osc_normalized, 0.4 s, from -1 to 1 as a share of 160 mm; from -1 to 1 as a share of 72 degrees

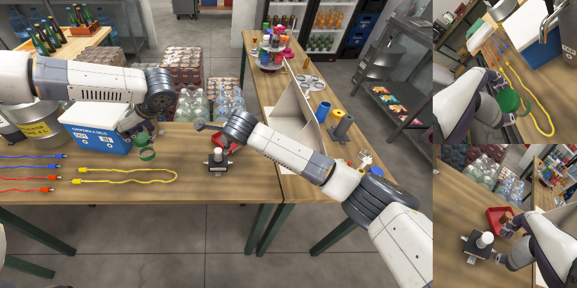R 598 59 132, 0 9 -100, 100 9 1, 39, tips 15 20 125, 24 74 126, 6 74 126, -10 40 66, -21 39 60. L 519 316 210, 0 0 -100, 3 -100 0, 46, tips 14 -15 124, 24 -76 125, 6 -76 125, -10 -43 56, -22 -42 51. Base. Head 10 48. Camera 128 14 661, 67 11 -74, 17 -99 0

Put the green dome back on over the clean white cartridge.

[-0.094, -0.265, 0.045, 0.106, 0.001, -0.062, 0.04, 0.000, 0.000, 0.000, 0.000, 0.003, -0.006, 0.000, 0.000, 0.000, 0.000, 0.000, 0.000, 0.000, 0.000, 0.000, 0.000, 0.000, 0.000, 0.000, 0.000, 0.000, 0.35, 0.000, 0.000, 0.000, 0.000, 0.000, 0.000, 0.000, 0.000, 0.000, 0.000, 0.000, 0.000, 0.000, 0.000, 0.000, 0.000, 0.000, 0.000, 0.000, 0.000]
